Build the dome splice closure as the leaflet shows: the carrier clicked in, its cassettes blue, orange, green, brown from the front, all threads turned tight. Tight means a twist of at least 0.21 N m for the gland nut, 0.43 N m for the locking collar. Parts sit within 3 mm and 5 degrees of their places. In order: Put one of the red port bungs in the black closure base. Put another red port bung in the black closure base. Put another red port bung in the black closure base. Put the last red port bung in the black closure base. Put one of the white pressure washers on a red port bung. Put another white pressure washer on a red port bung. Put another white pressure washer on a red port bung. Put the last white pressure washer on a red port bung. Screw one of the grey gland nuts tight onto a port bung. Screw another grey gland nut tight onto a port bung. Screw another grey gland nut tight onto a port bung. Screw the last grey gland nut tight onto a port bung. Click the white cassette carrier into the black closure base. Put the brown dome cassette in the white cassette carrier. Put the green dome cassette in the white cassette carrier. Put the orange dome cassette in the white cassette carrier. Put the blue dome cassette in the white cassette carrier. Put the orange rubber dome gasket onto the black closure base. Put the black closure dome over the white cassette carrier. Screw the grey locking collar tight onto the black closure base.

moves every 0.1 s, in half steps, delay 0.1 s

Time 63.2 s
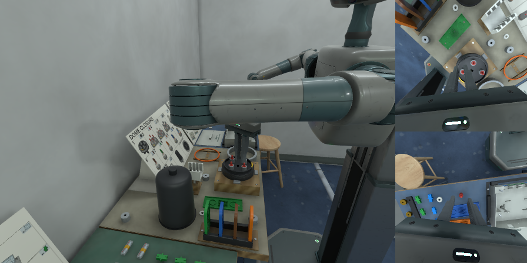C524 R588634596500600500452500412039e667536584 L537613427500600500431500572017e498530353

Re496506504 L424462398e541470363
R500502498 L421466400e548472373
L422470398
L420472398
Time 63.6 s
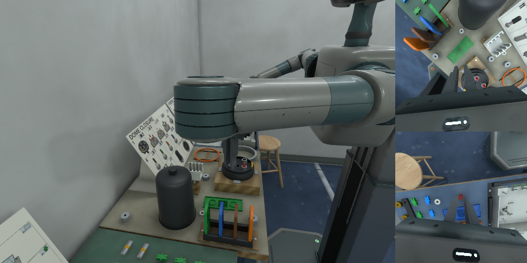C524 R589638596500600500452500412020e666536585 L524606410501600501431500573017e504525329

L420474396
L418478395
L420484396e557498414
L425490404
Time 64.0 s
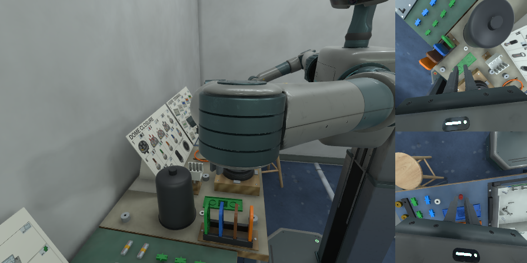C524 R588638596500600500452500412020e667537585 L508602391501600501431500573017e517524305

L435498413
L451508434
L465516453
L482514475
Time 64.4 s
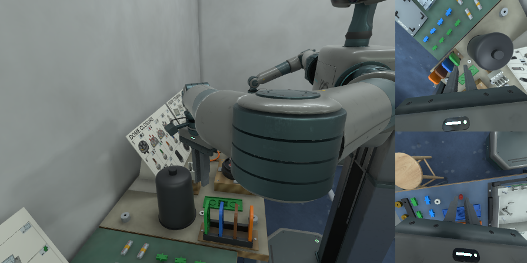C524 R589638596500600500452500412020e666536585 L498602379501600501431500573017e522525298

hold
hold
hold
hold
hold
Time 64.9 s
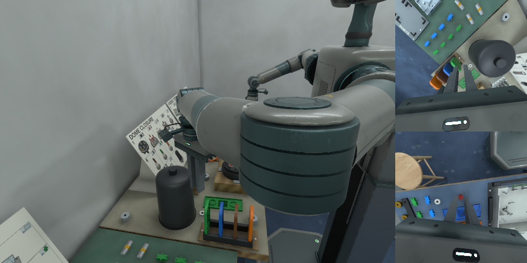C524 R588638596500600500452500412020e666536585 L496603376500600500431500572017e523526296

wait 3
R504514498
R504528498
R504532498500500498500
R502522500
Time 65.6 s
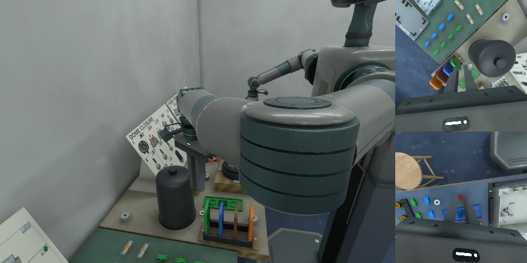C524 R589641596500600500452500412020e665537585 L496603376500600500431500572017e523526296

hold
R502504498
hold
R500498498500500500480
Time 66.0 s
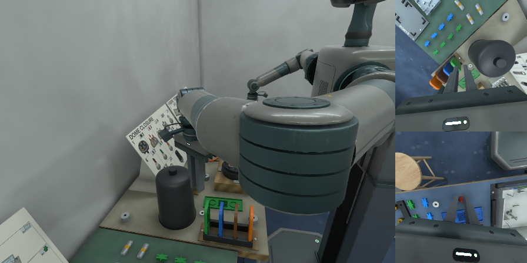C524 R589643596501600500452500412020e664537586 L496603376500600500431500572017e523526296

L502500498
hold
R502498498
hold
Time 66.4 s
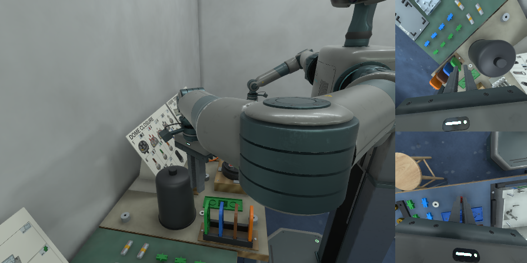C524 R589643596501600500452500412006e663537586 L496604376500600500431500572017e523526296

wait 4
R502498498
hold
hold
R492476497502502500500
R481452490502506500500
R460426471500510502500
R446416448500514500500
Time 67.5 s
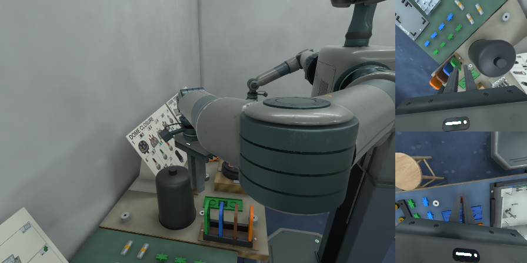C524 R587639595500600501450501413006e664536585 L496604376500600500431500572017e523526296

R438418421500514500500
R435428401500516500500
R441440387500516500500
R445450381498516500500
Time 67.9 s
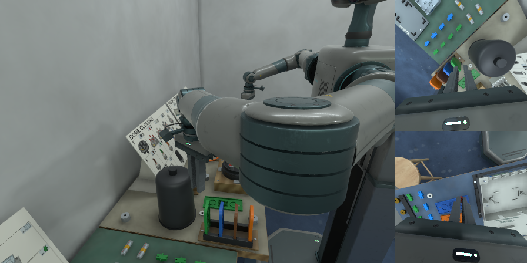C524 R577626583500600501443501418006e658536587 L496604376500600500431500572017e523526296

R449456376498516500500
R452462374498516500500
R452466370498516500500
R454472370498516500500
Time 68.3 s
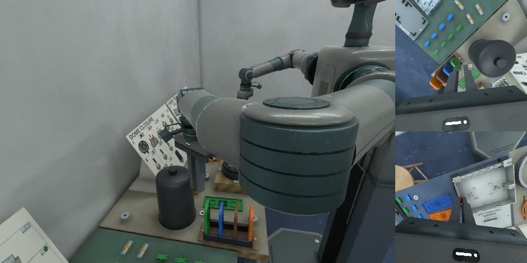C524 R569620565500600501436501423006e648536589 L496604376500600500431500572017e523526296

R456474368498518500500e379496509
R458478366498518500500e369492502
R460478367500516500500e360488495
R462480365498516500500e353492487
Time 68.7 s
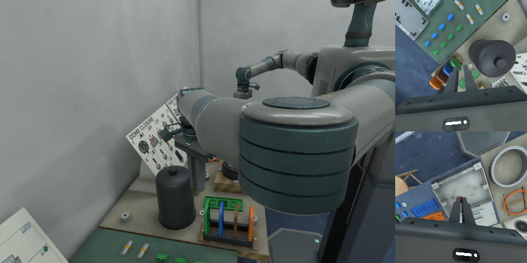C524 R560615540500600501428501431006e624535591 L496604376500600500431500572017e523526296

R464484365498516500500e347494476
R464486363498516500500e342496466
R466488363498516500500e339496453
R468490363498516502500
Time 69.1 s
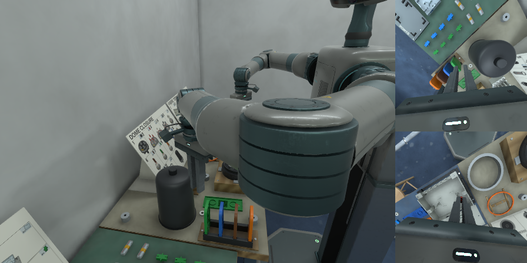C524 R553613518501600501422501438006e597534586 L496604376500600500431500572017e523526296

R470492363498518502500
R473492361500518502500
R475494362500518500500e345504404
R475496362498516500500e356500395
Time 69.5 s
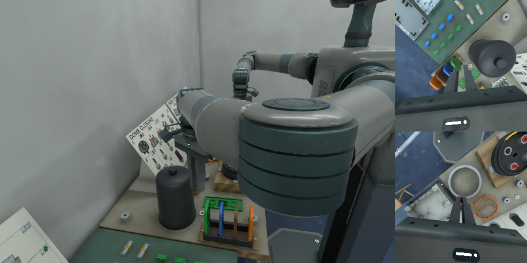C524 R548611495500600501416501446006e570535572 L496604376500600500431500572017e523526296

R479500360498516500500
R483502360498516500500
R491504361498516500500
R497508363498516502500
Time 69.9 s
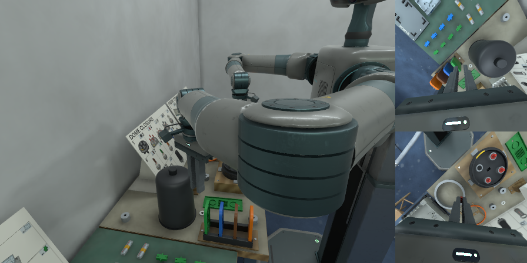C524 R544611475501600501412501453006e553535558 L496604376500600500431500572017e523526296

R510514376498516502500e417520377
R520520395498514502500
R525526430498510500500
R523528462498506500500
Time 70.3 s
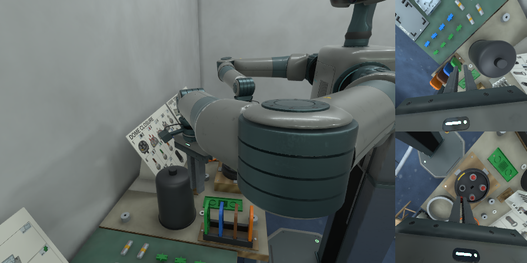C524 R544614453501600501408501462006e537538537 L496604375500600500431500572017e523526296

R515522487
hold
hold
hold
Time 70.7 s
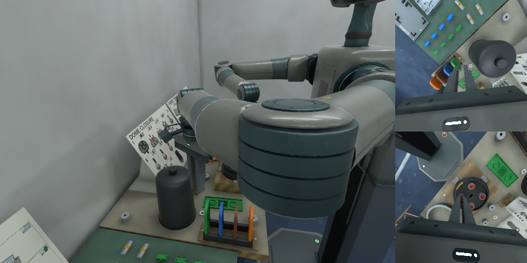C524 R547618448501600500407501464006e535542531 L496604376500600500431500572017e523526296

hold
hold
hold
R502498504
hold
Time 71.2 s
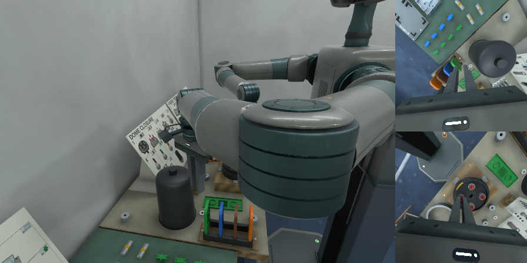C524 R547618448501600500407501464006e535542531 L496604375500600500431500572017e524526296

R504500504
hold
hold
R502498502
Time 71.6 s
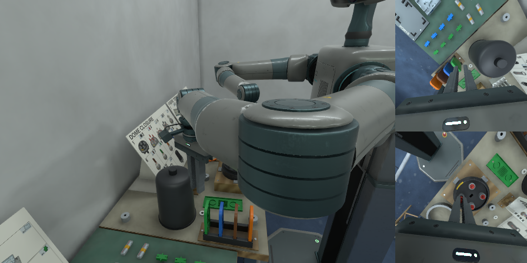C524 R547618448501600500407501464006e535542532 L496604376500600500431500572017e523526296

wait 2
R502502502500500502500
R502504502
R502510502
R502510500
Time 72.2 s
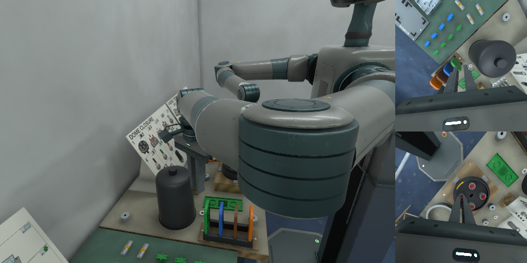C524 R547618449500600500407500464006e535543532 L496604376500600500431500572017e523526296

R502512500
R502512500
R502514502
R502514502
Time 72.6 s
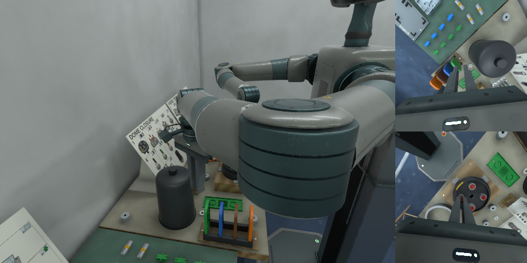C524 R547621448500600500407500464006e535544532 L496604376500600500431500572017e523526296

R502514502
R502512502
R502512502
R502510502
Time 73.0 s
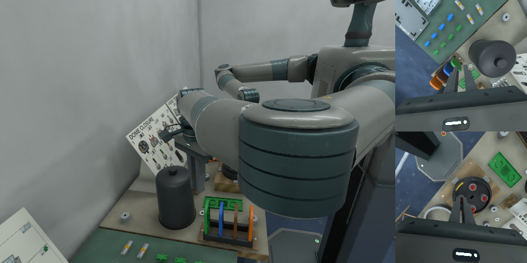C524 R547623449500600500407500464006e535547532 L496604376500600500431500572017e523526296

hold
hold
hold
hold
R504498502500500500510
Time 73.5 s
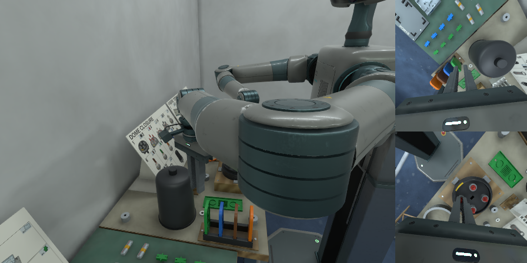C524 R547624449500600500407500464006e536547532 L496604376500600500431500572017e523526296

hold
hold
R502498500
hold
hold
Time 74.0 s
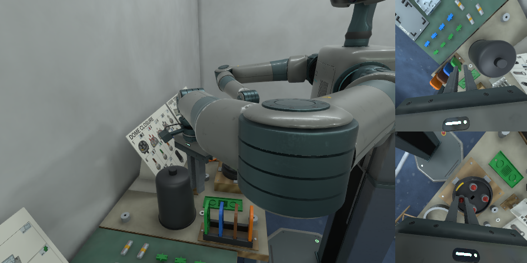C524 R547624449500600500407500464016e536547532 L496604376500600500431500572017e523526296

hold
R501478508
R498460520
R490452555
R483462593500500500513e555458595
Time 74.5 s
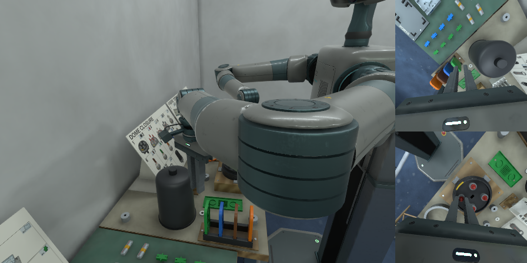C524 R547622450500600500407500464016e536545533 L496604376500600500431500572017e523526296

R478476623e579464620
R475486637
R475492639
R473496636
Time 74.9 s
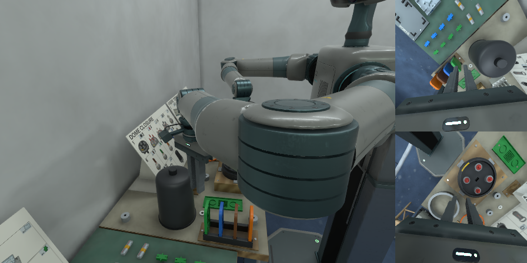C524 R543617467500600500407500464029e547539551 L496604376500600500431500572017e523526296

R474498634
R474502634e609488591
R473502636e606490576
R473504636e601488566
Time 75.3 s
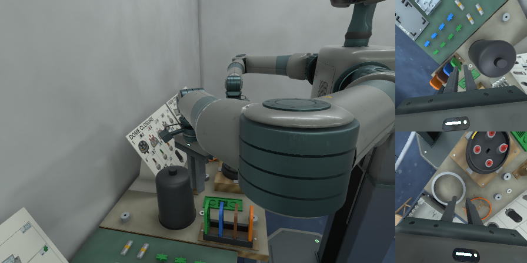C524 R538616489500600499407500464029e566537569 L496604376500600500431500572017e524526296

R473504636
R473506636
R474506634
R474508634
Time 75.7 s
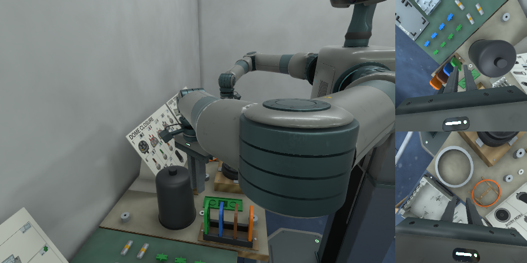C524 R533617515500600499407500464029e587536582 L496604376500600500431500572017e524526296

R474512634 L502498500
R474512634e555498520
R474512634
R474512634
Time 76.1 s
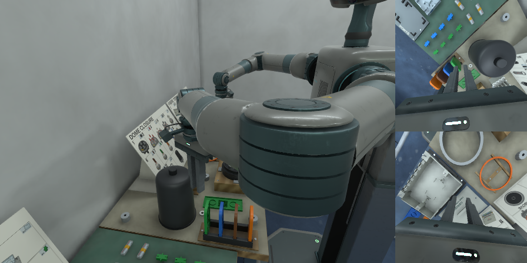C524 R528620538501600499407500464029e598536586 L496604376500600500431500572017e523526296

R474516634
R474520632
R474522632
R474526632
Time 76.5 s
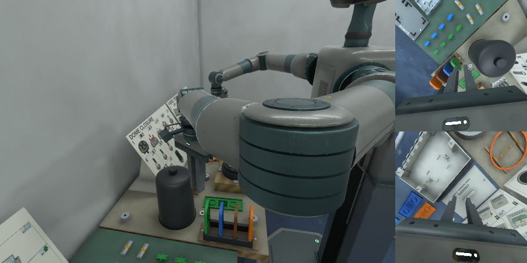C524 R524622557501600499407500464029e602537587 L496604376500600500431500572017e523526296

R472530630e490506497
R474536624 Le498498502
R475544610
R481550591
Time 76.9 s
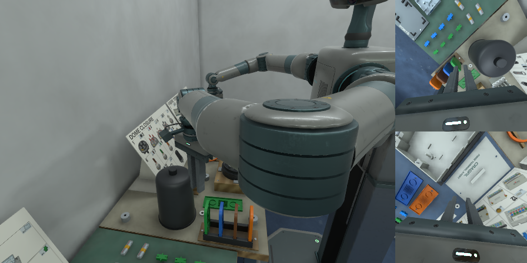C524 R520628580501600499407500464029e602538587 L496604376500600500431500572017e524526296

R487554561
R494546532
R497530510
hold
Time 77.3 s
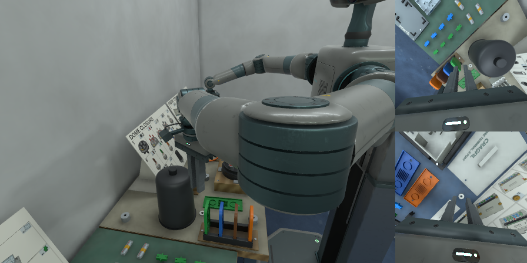C524 R517636592501600499407500464029e598541585 L496604376500600500431500572017e523525296

hold
hold
hold
R500498498
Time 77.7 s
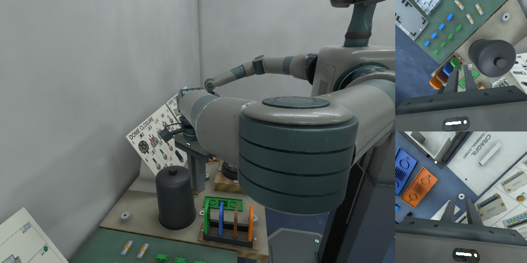C524 R517638593500600500407500464029e597542585 L496604376500600500431500572017e523525296

hold
hold
R500496496
R500496494
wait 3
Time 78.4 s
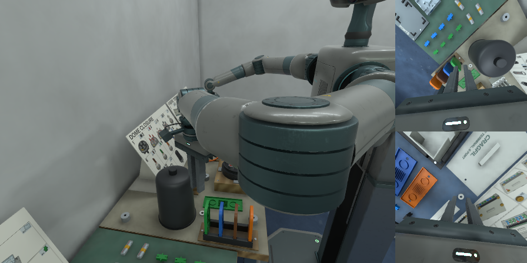C524 R517638592500600500407500464029e597542585 L496604376500600500431500572017e523525296

R502518498
R502540498
R502550498
R502546498
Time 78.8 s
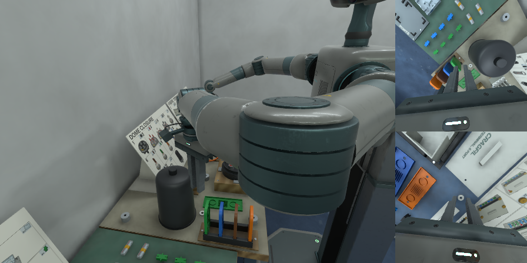C524 R517642592500600500407500464029e597543585 L496604376500600500431500572017e523525296

R502530498
R504520498
R502508498
hold
